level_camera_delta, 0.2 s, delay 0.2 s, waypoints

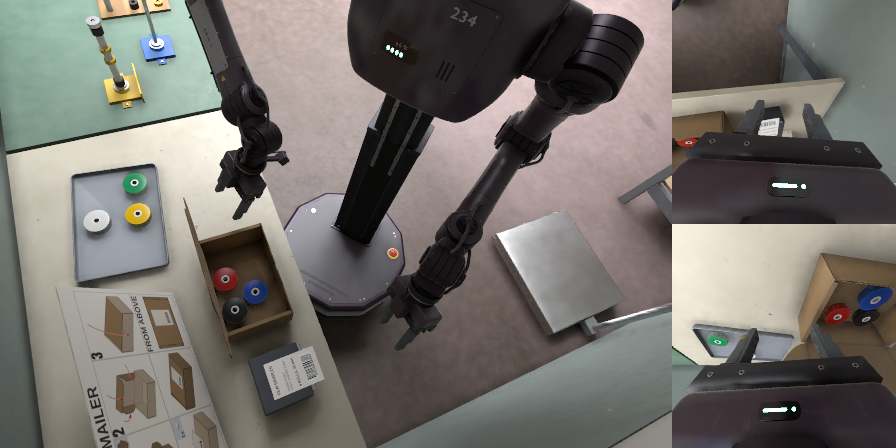R -122 911 473, -36 90 -25, 57 0 -82, 75. L 251 869 169, -22 88 -41, 38 -31 -87, 56. Base. Camera 1819, 13 90 42, 99 -15 0

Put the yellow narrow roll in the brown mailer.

R420500550500500500500 L500500500499501500500 B500500500
